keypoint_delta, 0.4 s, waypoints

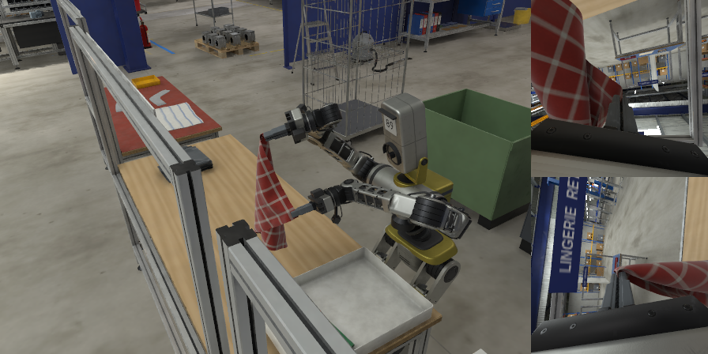R -26 565 1204, -96 26 -9, 20 88 44, 2. L 47 809 1118, -93 19 -30, 21 -39 -90, 2. Base. Camera 1977, -3 51 86, 100 6 0

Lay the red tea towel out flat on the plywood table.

R503505514507511478501498482 L516479476498511510503511501 B500500500
